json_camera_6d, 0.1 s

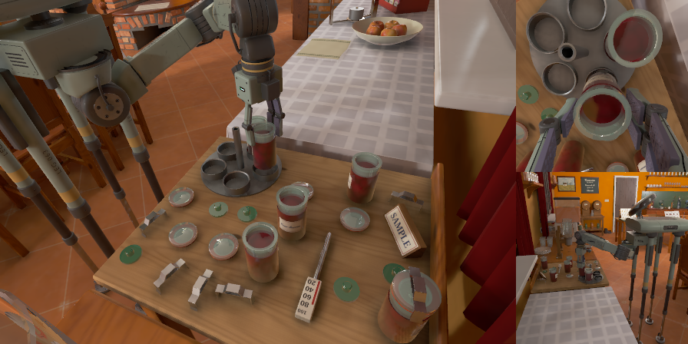R 11 -92 675, 7 75 66, 79 -44 42, 57. Base. Camera 504, -7 -75 -66
{"arm": {"position": [0.011, -0.092, 0.675], "rotation": [-0.606, -0.489, 0.628, 0.792, -0.444, 0.419], "gripper": 0.057}, "base": [0.000, 0.000, 0.000]}

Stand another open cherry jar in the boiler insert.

{"arm": {"position": [0.012, -0.079, 0.685], "rotation": [-0.605, -0.489, 0.628, 0.792, -0.443, 0.419], "gripper": 0.052}, "base": [0.000, 0.000, 0.000]}
